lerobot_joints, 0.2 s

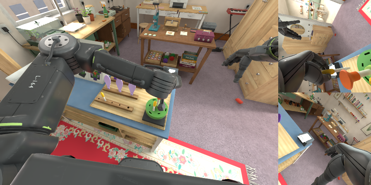R joints -9 122 17 120 -86 50 -134, 477 -310 331, 0 0 -100, 100 0 0, 81, tips 13 -10 103, 18 89 104, 3 90 105, -11 90 102, -24 88 86. L joints 98 15 -96 121 41 -74 33, 455 -85 243, 60 21 -77, -34 94 -1, 10, tips 13 -27 104, 20 -50 105, 5 -51 106, -8 -34 52, -18 -33 47. Torso joints 735. Base. Head 7 52. Camera 129 7 588, 61 8 -79, 12 -99 0
{"right_j1.pos": -9.1, "right_j2.pos": 122.4, "right_j3.pos": 16.8, "right_j4.pos": 120.2, "right_j5.pos": -85.6, "right_j6.pos": 50.5, "right_j7.pos": -133.7, "right_grip.pos": 100, "right_thumb_x.pos": 12.5, "right_thumb_y.pos": -10.4, "right_thumb_z.pos": 103.3, "right_index_x.pos": 17.8, "right_index_y.pos": 89.0, "right_index_z.pos": 104.3, "right_middle_x.pos": 3.3, "right_middle_y.pos": 89.6, "right_middle_z.pos": 105.3, "right_ring_x.pos": -10.6, "right_ring_y.pos": 89.9, "right_ring_z.pos": 102.2, "right_little_x.pos": -23.7, "right_little_y.pos": 87.8, "right_little_z.pos": 85.8, "left_j1.pos": 97.7, "left_j2.pos": 14.8, "left_j3.pos": -96.1, "left_j4.pos": 120.9, "left_j5.pos": 41.4, "left_j6.pos": -74.0, "left_j7.pos": 33.4, "left_grip.pos": 13, "left_thumb_x.pos": 13.2, "left_thumb_y.pos": -27.5, "left_thumb_z.pos": 104.1, "left_index_x.pos": 19.6, "left_index_y.pos": -50.4, "left_index_z.pos": 105.3, "left_middle_x.pos": 5.3, "left_middle_y.pos": -50.6, "left_middle_z.pos": 105.7, "left_ring_x.pos": -7.9, "left_ring_y.pos": -34.0, "left_ring_z.pos": 51.7, "left_little_x.pos": -18.2, "left_little_y.pos": -32.9, "left_little_z.pos": 47.0, "t1.pos": 734.8, "forward.pos": 0.0, "left.pos": 0.0, "turn_left.pos": 0.0, "pan.pos": 6.9, "tilt.pos": 51.7}

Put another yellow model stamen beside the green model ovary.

{"right_j1.pos": -9.1, "right_j2.pos": 122.5, "right_j3.pos": 16.9, "right_j4.pos": 120.3, "right_j5.pos": -85.6, "right_j6.pos": 50.4, "right_j7.pos": -133.5, "right_grip.pos": 100, "right_thumb_x.pos": 12.5, "right_thumb_y.pos": -10.3, "right_thumb_z.pos": 103.3, "right_index_x.pos": 17.8, "right_index_y.pos": 89.0, "right_index_z.pos": 104.3, "right_middle_x.pos": 3.3, "right_middle_y.pos": 89.6, "right_middle_z.pos": 105.3, "right_ring_x.pos": -10.6, "right_ring_y.pos": 89.9, "right_ring_z.pos": 102.2, "right_little_x.pos": -23.7, "right_little_y.pos": 87.8, "right_little_z.pos": 85.8, "left_j1.pos": 102.0, "left_j2.pos": 4.1, "left_j3.pos": -103.2, "left_j4.pos": 120.4, "left_j5.pos": 41.8, "left_j6.pos": -82.2, "left_j7.pos": 52.0, "left_grip.pos": 0, "left_thumb_x.pos": 13.2, "left_thumb_y.pos": -31.5, "left_thumb_z.pos": 103.4, "left_index_x.pos": 19.2, "left_index_y.pos": -47.9, "left_index_z.pos": 104.5, "left_middle_x.pos": 5.1, "left_middle_y.pos": -48.6, "left_middle_z.pos": 104.3, "left_ring_x.pos": -8.0, "left_ring_y.pos": -34.0, "left_ring_z.pos": 52.3, "left_little_x.pos": -18.0, "left_little_y.pos": -32.9, "left_little_z.pos": 47.4, "t1.pos": 734.6, "forward.pos": 0.0, "left.pos": -0.2, "turn_left.pos": 0.0, "pan.pos": 6.9, "tilt.pos": 51.7}
